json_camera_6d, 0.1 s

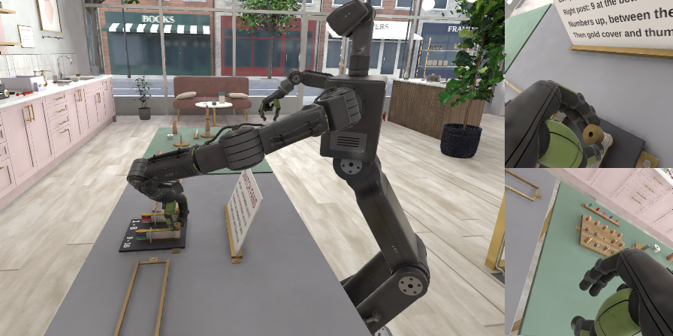R 83 -239 1634, -2 95 33, -98 -8 16, 33, tips 15 23 124, 24 70 126, 6 71 125, -10 40 66, -22 39 60. L -232 172 1043, -2 94 33, -46 28 -84, 16, tips 14 -31 124, 24 -63 125, 6 -61 125, -10 -43 56, -22 -42 51. Base. Camera 561, 2 -95 -32
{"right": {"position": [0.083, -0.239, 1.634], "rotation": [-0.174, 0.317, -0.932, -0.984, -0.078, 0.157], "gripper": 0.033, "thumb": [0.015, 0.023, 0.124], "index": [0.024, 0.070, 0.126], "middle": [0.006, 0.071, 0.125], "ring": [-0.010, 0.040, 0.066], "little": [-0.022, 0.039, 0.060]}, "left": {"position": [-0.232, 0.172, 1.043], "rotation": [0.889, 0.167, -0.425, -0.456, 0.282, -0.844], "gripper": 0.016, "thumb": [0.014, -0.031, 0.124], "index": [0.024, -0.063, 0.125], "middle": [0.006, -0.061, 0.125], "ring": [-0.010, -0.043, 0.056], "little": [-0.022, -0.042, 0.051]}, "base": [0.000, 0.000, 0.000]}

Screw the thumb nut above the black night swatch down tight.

{"right": {"position": [0.084, -0.239, 1.634], "rotation": [-0.174, 0.317, -0.932, -0.984, -0.079, 0.157], "gripper": 0.033, "thumb": [0.014, 0.022, 0.124], "index": [0.024, 0.070, 0.126], "middle": [0.006, 0.070, 0.125], "ring": [-0.010, 0.040, 0.066], "little": [-0.021, 0.039, 0.060]}, "left": {"position": [-0.231, 0.173, 1.042], "rotation": [0.797, 0.206, -0.568, -0.604, 0.243, -0.759], "gripper": 0.003, "thumb": [0.014, -0.032, 0.124], "index": [0.024, -0.064, 0.125], "middle": [0.006, -0.062, 0.125], "ring": [-0.011, -0.042, 0.056], "little": [-0.021, -0.042, 0.051]}, "base": [0.000, 0.000, 0.000]}
